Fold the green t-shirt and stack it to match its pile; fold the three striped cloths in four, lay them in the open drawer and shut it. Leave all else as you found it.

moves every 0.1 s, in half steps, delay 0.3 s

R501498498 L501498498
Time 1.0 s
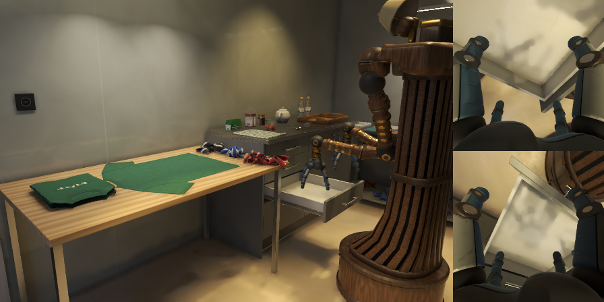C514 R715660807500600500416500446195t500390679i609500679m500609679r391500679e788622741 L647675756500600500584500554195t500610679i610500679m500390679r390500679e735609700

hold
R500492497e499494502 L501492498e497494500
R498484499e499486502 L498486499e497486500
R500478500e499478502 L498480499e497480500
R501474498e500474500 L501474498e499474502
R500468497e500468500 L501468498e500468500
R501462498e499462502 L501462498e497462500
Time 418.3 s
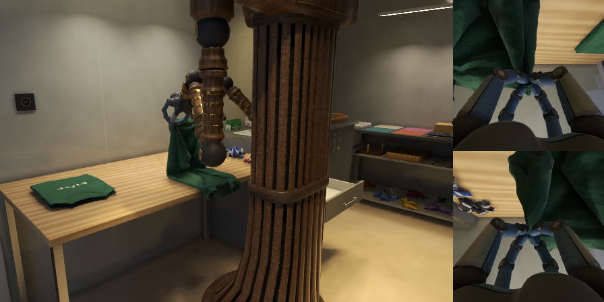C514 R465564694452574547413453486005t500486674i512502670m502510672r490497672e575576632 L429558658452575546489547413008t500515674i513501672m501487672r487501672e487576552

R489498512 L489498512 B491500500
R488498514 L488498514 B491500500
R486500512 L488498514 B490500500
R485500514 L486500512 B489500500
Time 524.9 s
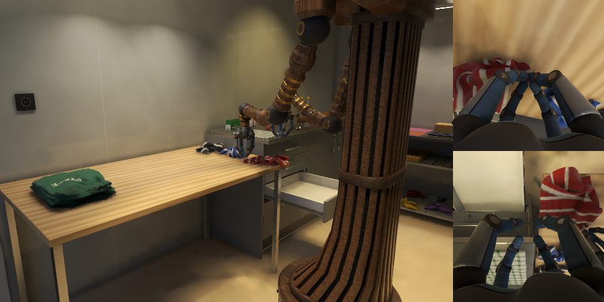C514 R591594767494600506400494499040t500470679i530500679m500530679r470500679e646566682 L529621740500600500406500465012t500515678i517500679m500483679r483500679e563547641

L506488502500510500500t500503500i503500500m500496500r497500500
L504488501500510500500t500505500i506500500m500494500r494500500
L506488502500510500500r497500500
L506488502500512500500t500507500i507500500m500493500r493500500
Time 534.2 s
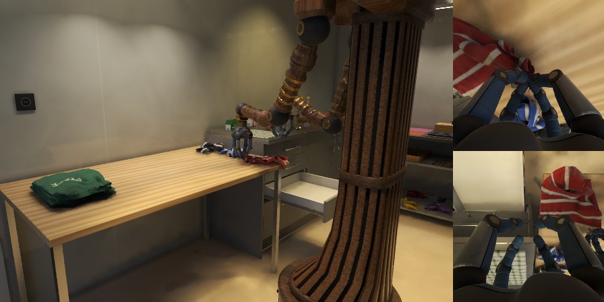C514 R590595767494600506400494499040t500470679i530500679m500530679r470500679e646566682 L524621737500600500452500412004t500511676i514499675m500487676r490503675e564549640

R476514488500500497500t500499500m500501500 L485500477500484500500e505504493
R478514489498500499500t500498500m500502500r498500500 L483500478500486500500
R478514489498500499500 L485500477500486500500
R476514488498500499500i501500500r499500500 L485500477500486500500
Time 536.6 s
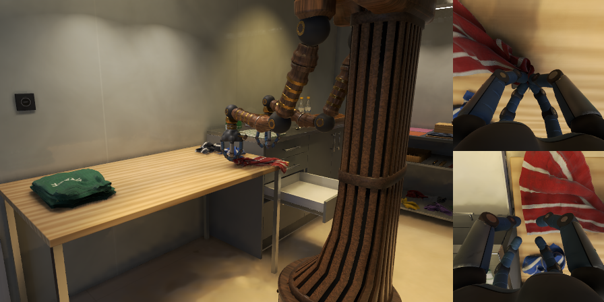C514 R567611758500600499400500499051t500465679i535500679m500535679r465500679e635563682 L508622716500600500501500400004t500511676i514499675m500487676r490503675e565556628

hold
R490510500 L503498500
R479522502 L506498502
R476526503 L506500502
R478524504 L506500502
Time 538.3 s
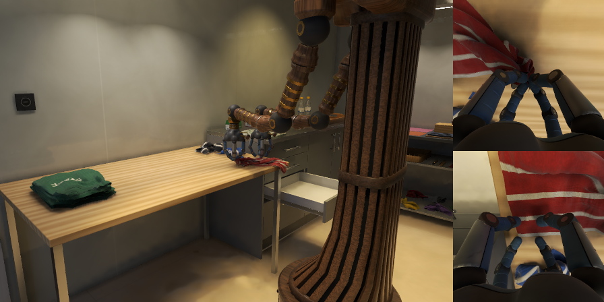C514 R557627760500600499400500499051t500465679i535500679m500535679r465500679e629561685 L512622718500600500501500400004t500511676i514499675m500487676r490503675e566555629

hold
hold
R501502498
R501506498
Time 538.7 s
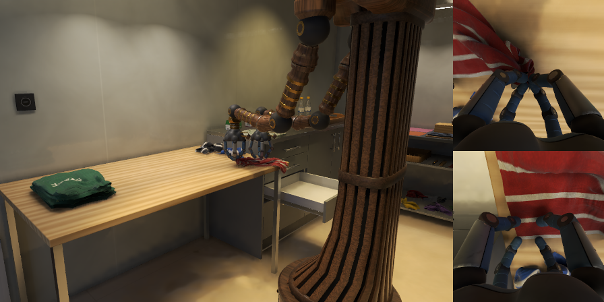C514 R557629760500600499400500499051t500465679i535500679m500535679r465500679e629561685 L512622719500600500501500400004t500511676i514499675m500487676r490503675e566555629

R501504498
hold
Rm500501500
Rt500499500
Rt500503500i497500500m500497500r503500500
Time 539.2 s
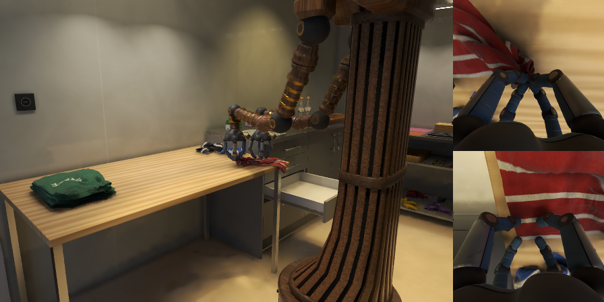C514 R557629760500600499400500499051t500465679i535500679m500535679r465500679e629561685 L513622719500600500501500400004t500511676i514499675m500487676r490503675e566555629

Rt500505500i495500500m500496500r505500500
Ri495500500m500496500
Rt500505500i495500500m500496500r505500500
Rt500504500i495500500m500496500r505500500
Rm500496500
Rt500510495i484500492m500485493r516500492
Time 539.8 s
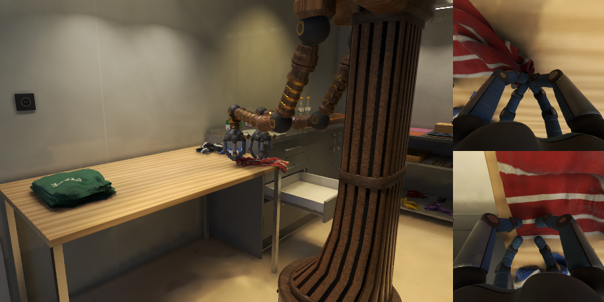C514 R557629760500600499400500499045t500468679i533500679m500533679r467500679e629561685 L512622719500600500501500400004t500511676i514499675m500487676r490503675e566555629

Rt500520489i471500483m500471484r529500483
Rt500524486i465500477m500466478r534500477
Rt500520487i471500479m500471479r528500479
Rt500519488m501475482r524499483
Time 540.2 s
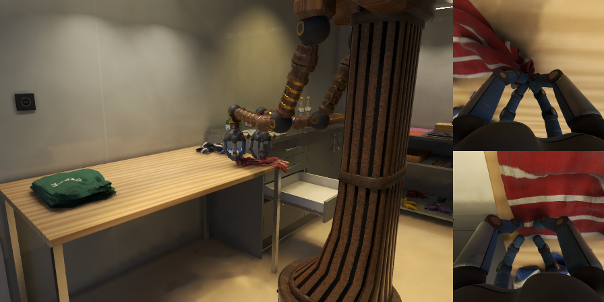C514 R557629760500600499400500499036t500473678i527500679m500528678r473500679e629561685 L512622719500600500501500400004t500511676i514499675m500487676r490503675e566555629

Ri473500481
Rr524499482
Rt500520487i473500480
Ri472500479m501474481r525499481
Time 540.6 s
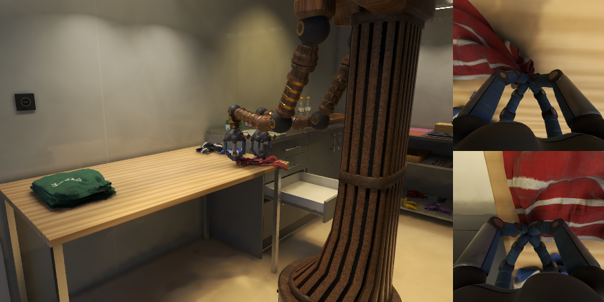C514 R557630760500600499400500499008t500484673i512500671m499512670r490501669e629561685 L512622719500600500501500400004t500511676i514499675m500487676r490503675e566555629

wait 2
R500490497 L501492496
R500482497t500521486r526499480 L499486494
R500478500 L497486493
R500478500 L497486493
R501478498i471500479m501473480 L499484494
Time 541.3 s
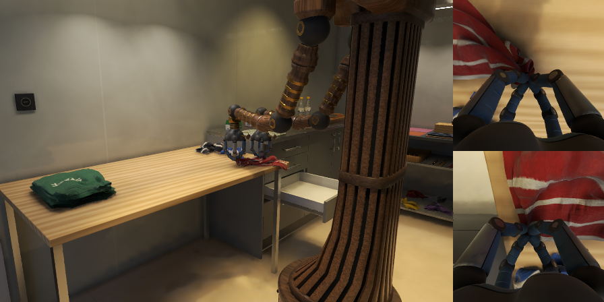C514 R557629760500600499400500499008t500484674i512500671m499512671r490501670e629561685 L512621719500600500501500400004t500511676i514499675m500487676r490503675e566555629

R500478500 L499486494
R500480500i471500478 L499486494
R498480499 L498484496
R498478499 L498484496
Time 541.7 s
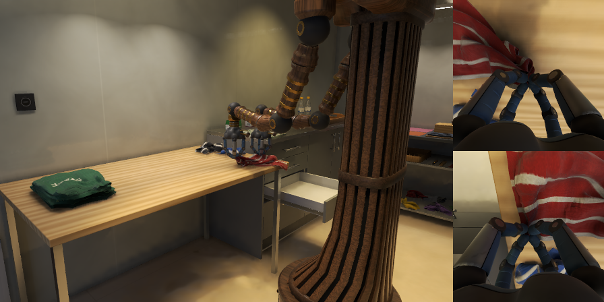C514 R557625760500600499400500499008t500484674i512500672m499512671r490501671e629561685 L512618718500600500501500400004t500511676i514499675m500487676r490503675e566556628

R500478500e487494498 L499486494
R501486498 L499492494
hold
hold
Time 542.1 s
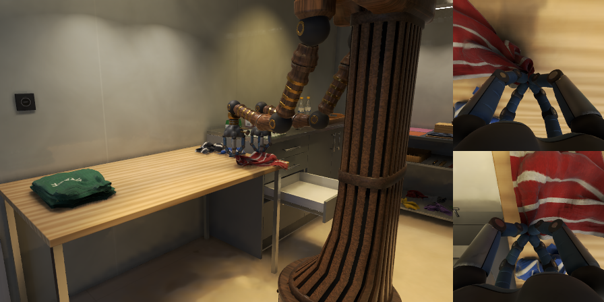C514 R556620761500600499400500499008t500484674i512500672m499512671r490501671e628560685 L511615717500600500501500400004t500511676i514499675m500487676r490503675e566556628

hold
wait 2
L503498500
hold
hold
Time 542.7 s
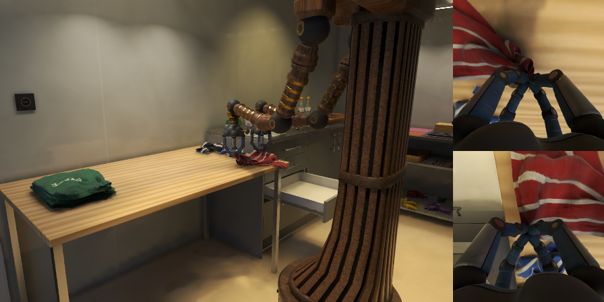C514 R556619761500600499400500499008t500484674i512500672m499512671r490501671e627560685 L511615717500600500501500400004t500511676i514499675m500487676r490503675e566556628

hold
R501480491503500502500 L503484490503500502500
R502460487507500505500 L503468482507500505500
R503452485507500507500 L504464481508500506500
R504454483507500507500 L504464481505500506500
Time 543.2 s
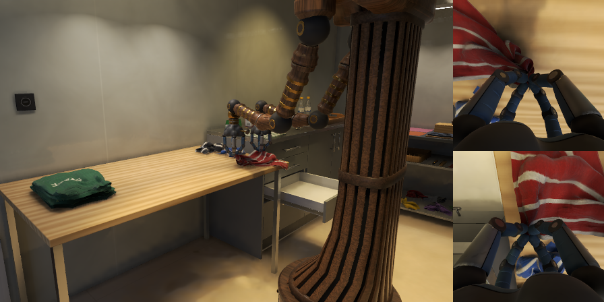C514 R556619761500600499400500499008t500484674i512500672m499512671r490501671e627560685 L511614717500600500501500400004t500511676i514499675m500487676r490503675e566556628

R503454485507500505500 L504466481505500506500
R502456487507500505500 L503468482505500506500
R502456487505500506500 L503468482505500506500
R503456482505500506500 L504466481505498506500
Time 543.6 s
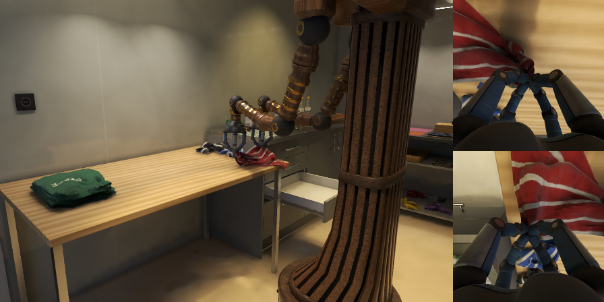C514 R557610758495600505400495499008t500484674i512500672m499512671r490501671e632562682 L512607713495600505501505400004t500511676i514499675m500487676r490503675e568559623

R506460470505500506500 L508466469505498506500
R512466459505500506500 L510466458505500506500
R512468455505500506500 L510468451505500506500
R512468455505498506500 L510470451507500505500
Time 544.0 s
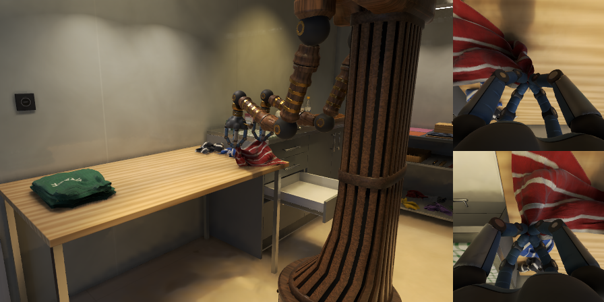C514 R557600755490599510400491499008t500484674i512500672m499512671r490501671e635563680 L512600710490599509501509400004t500511676i514499675m500487676r490503675e570561617

R511468456505498506500 L511470454507500505500
R510470455505500506500 L510470455505500506500
R511470454505500506500 L510470455505500506500
R512468455505500506500 L511470454505500506500
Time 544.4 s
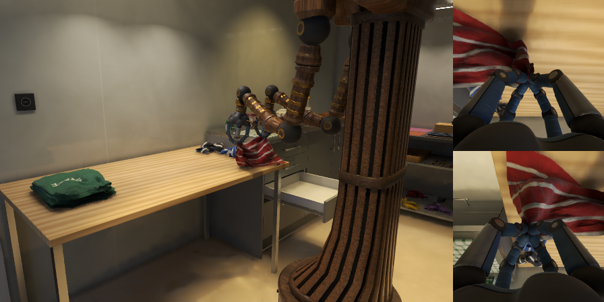C514 R559593747486598514401486498008t500484674i512500672m499512671r490501671e643566676 L514593701486598514501514401004t500511676i514499675m500487676r490503675e574565607

R512468455505500506500 L512468452505500506500
R512472459504500505500 L511470456505500506500
R507482473503500502500 L506482475
hold
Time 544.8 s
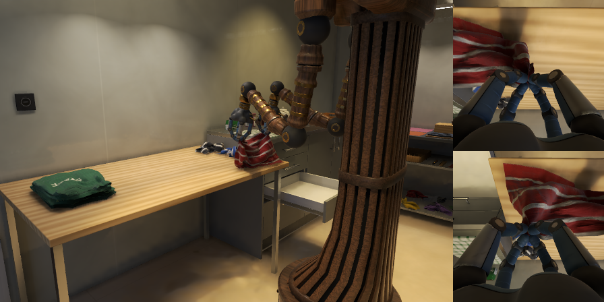C514 R561585736480596519402480497008t500484674i512500672m499512671r490501671e651568673 L516586690481596519500520402004t500511676i514499675m500487676r490503675e577567598

L500500500
hold
hold
hold
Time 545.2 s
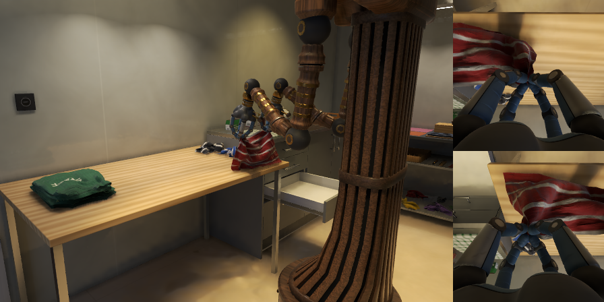C514 R563581730478595522402478496008t500484674i512500672m499512671r490501671e655568671 L517582684478595522499522402004t500511676i514499675m500487676r490503675e579568592

R504498498
hold
hold
hold
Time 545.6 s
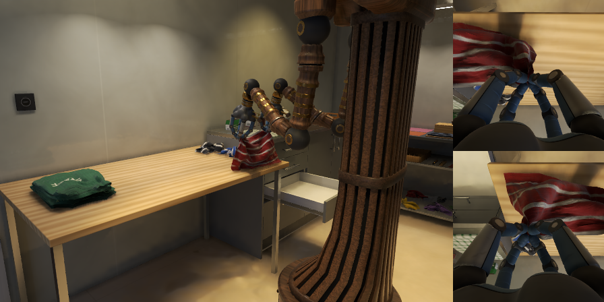C514 R563581731478595521402478496008t500484674i512500672m499512671r490501671e655568671 L517582684478595521499522402004t500511676i514499675m500487676r490503675e579568592

hold
B498504500
B494512500
B489522499
L500498490 B484532499
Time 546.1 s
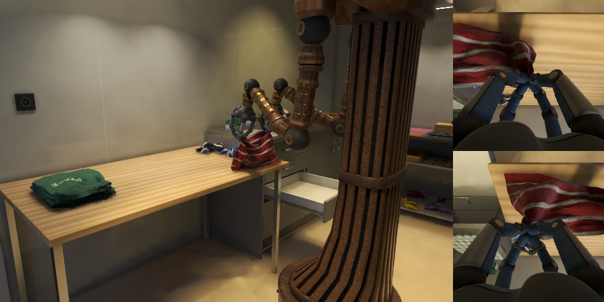C514 R563581731478595521402478496008t500484674i512500672m499512671r490501671e655568671 L517582685478595521499522402004t500511676i514499675m500487676r490503675e579568593

B480540500
B477546500
L500498497 B475551499
B473555499
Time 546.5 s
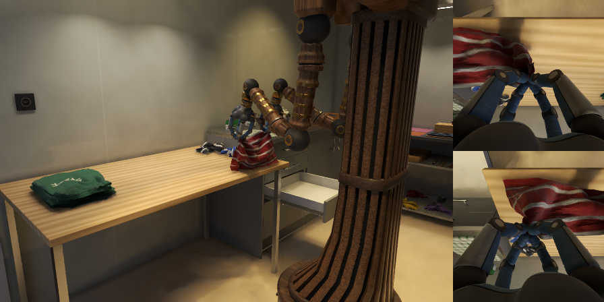C514 R561582722478595521402478497008t500484674i512500672m499512671r490501671e653568662 L515582676478595521499521402004t500511676i514499675m500487676r490503675e576568583

B472557499
B472558499
B472557499
B473555499
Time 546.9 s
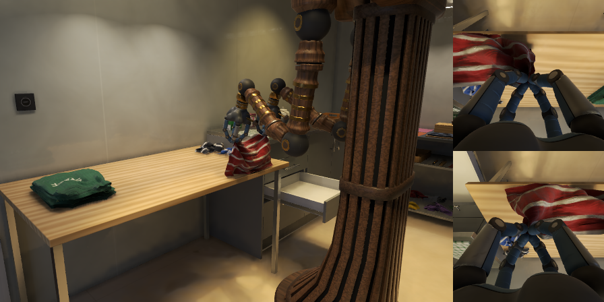C514 R553581698478595521402478497008t500484674i512500672m499512671r490501671e645568638 L508582651478595521499522402004t500511676i514499675m500487676r490503675e568568559

B474551500
B477546500
B481539499
B485532499
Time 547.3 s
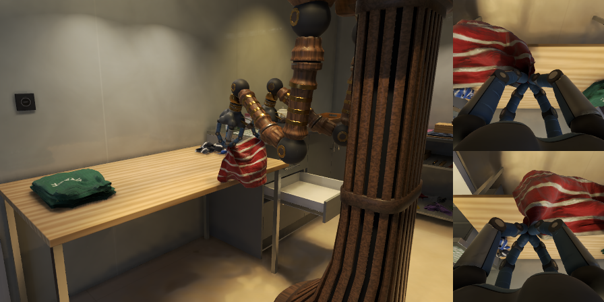C514 R545581670478595522402478497008t500484674i512500672m499512671r490501671e637568610 L499582624478595522498522402004t500511676i514499675m500487676r490503675e560568532

B488523500
B493514500
hold
hold
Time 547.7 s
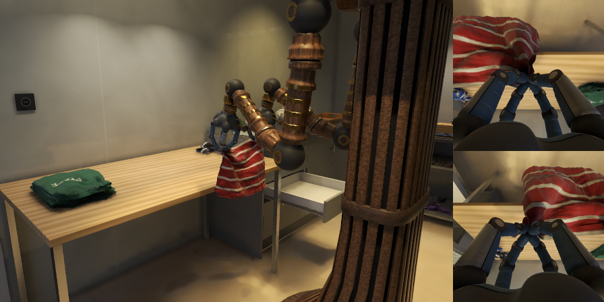C514 R539581651478595522402479497008t500484674i512500672m499512671r490501671e631568591 L493582605479595522498522402004t500511676i514499675m500487676r490503675e554568513

hold
hold
hold
R502496494
